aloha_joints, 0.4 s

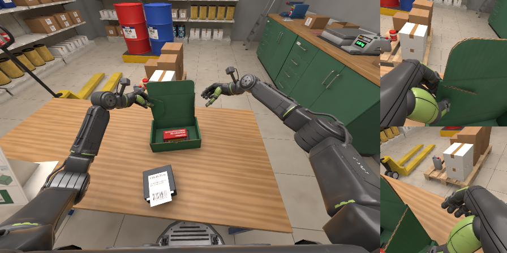R joints 72 30 -69 57 103 -47 20, 665 -91 998, -15 70 -70, 99 15 -5, 71, tips 15 4 125, 21 91 126, 4 89 126, -12 88 122, -28 91 108. L joints 40 27 -17 86 52 -63 42, 635 177 994, 15 -70 -70, -98 -20 -1, 1, tips 13 -42 121, 21 -58 125, 4 -59 125, -12 -59 123, -28 -57 109. Torso joints 449. Base. Head -1 48. Camera 103 0 1416, 67 -1 -74, -2 -100 0
[0.693, 0.471, -0.289, 1.498, 0.909, -1.101, 0.726, 0.01, 0.013, -0.042, 0.121, 0.021, -0.058, 0.125, 0.004, -0.059, 0.125, -0.012, -0.059, 0.123, -0.028, -0.057, 0.109, 1.265, 0.515, -1.198, 1.003, 1.794, -0.815, 0.356, 0.74, 0.015, 0.004, 0.125, 0.021, 0.091, 0.126, 0.004, 0.089, 0.126, -0.012, 0.088, 0.122, -0.028, 0.091, 0.108, 0.449, 0.000, 0.000, 0.000, -0.017, 0.837]

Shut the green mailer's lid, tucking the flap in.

[0.526, 0.487, -0.224, 1.634, 0.937, -0.922, 0.649, 0.00, 0.014, -0.048, 0.119, 0.020, -0.052, 0.124, 0.004, -0.056, 0.123, -0.012, -0.058, 0.122, -0.028, -0.056, 0.109, 1.360, 0.666, -1.296, 1.242, 1.618, -0.788, 0.532, 0.80, 0.015, 0.001, 0.125, 0.021, 0.093, 0.126, 0.004, 0.093, 0.125, -0.012, 0.094, 0.121, -0.027, 0.095, 0.108, 0.447, 0.000, 0.000, 0.000, -0.016, 0.836]
